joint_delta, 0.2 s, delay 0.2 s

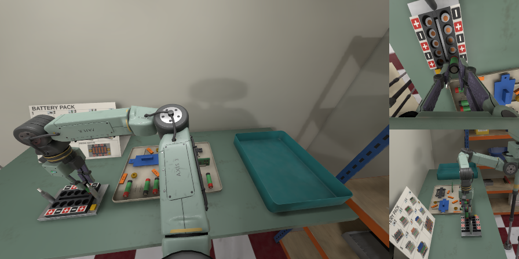R joints 4 108 -90 96 -72 88 15, 588 373 99, 0 0 -100, 97 -23 0, 20. Torso joints 614. Base. Camera 243 -11 560, 81 -10 -58, -12 -99 0

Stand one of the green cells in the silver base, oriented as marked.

R500494493504494493502481
